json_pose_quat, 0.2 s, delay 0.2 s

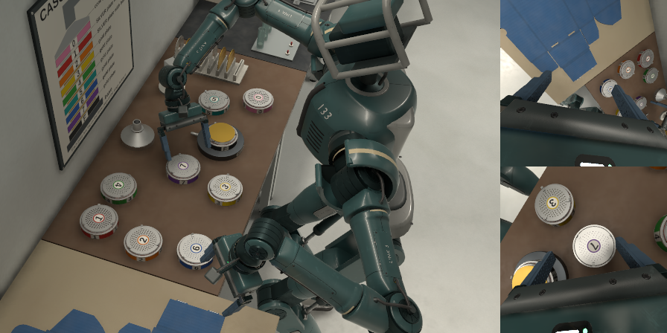R 444 -85 835, -25 44 -86, 86 51 0, 110. L 335 447 1013, 36 -8 -93, 45 -86 25, 110. Base. Camera 344 1127 2141, -4 -67 -74, -100 -3 9
{"right": {"position": [0.444, -0.085, 0.835], "rotation": [0.227, -0.479, -0.838, -0.131], "gripper": 0.110}, "left": {"position": [0.335, 0.447, 1.013], "rotation": [0.086, 0.949, 0.252, 0.169], "gripper": 0.110}, "base": [0.000, 0.000, 0.000]}

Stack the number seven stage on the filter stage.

{"right": {"position": [0.449, -0.078, 0.825], "rotation": [0.227, -0.480, -0.838, -0.131]}}
